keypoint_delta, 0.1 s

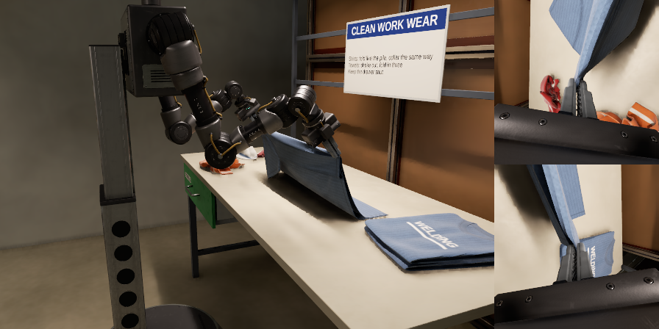R 277 275 1229, 55 81 21, 76 -59 28, 4. L 51 276 1827, 54 81 21, -76 58 -29, 4. Base. Camera 1340, 0 24 97, 100 1 0

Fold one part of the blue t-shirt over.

R500479499517489507509492504 L500480499518486508509489505
